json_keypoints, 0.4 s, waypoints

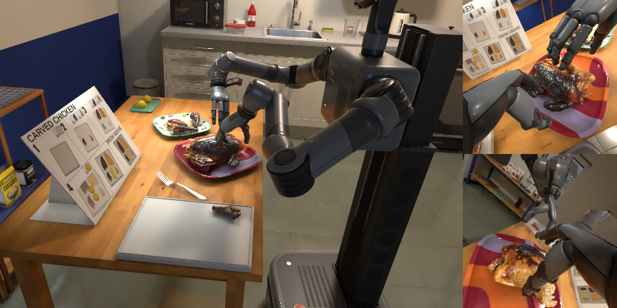R 464 -221 888, -1 33 -94, -2 94 33, 96, tips 17 -13 122, 29 106 123, 6 107 125, -18 106 121. L 420 -79 875, -24 -23 -94, -97 12 22, 55, tips 17 -11 124, 27 -82 125, 6 -83 125, -16 -82 121. Base. Camera 501 996 1411, -6 -88 -48, -100 4 5
{"right": {"points": [464.4, -260.8, 1001.6, 464.8, -275.6, 869.2, 462.4, -166.2, 907.7], "thumb": [17.3, -12.8, 121.9], "index": [29.1, 106.3, 123.4], "middle": [5.6, 107.2, 124.6], "ring": [-17.9, 106.4, 121.1]}, "left": {"points": [448.4, -51.1, 987.8, 383.2, -74.4, 882.8, 455.9, -83.7, 866.6], "thumb": [17.1, -11.0, 123.9], "index": [26.8, -82.4, 124.8], "middle": [5.6, -82.8, 124.7], "ring": [-15.8, -82.5, 120.8]}, "base": [0.0, 0.0, 0.000]}

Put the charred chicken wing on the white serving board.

{"right": {"points": [465.0, -259.8, 954.0, 465.7, -274.5, 821.6, 461.0, -165.4, 860.1], "thumb": [16.7, -12.1, 122.4], "index": [28.8, 106.5, 123.4], "middle": [5.6, 107.4, 124.5], "ring": [-17.6, 106.7, 121.0]}, "left": {"points": [450.1, -64.4, 924.6, 385.4, -88.6, 819.6, 457.9, -96.7, 803.4], "thumb": [17.1, -10.5, 123.9], "index": [26.7, -82.9, 124.8], "middle": [5.6, -82.6, 124.7], "ring": [-15.9, -82.3, 120.8]}}
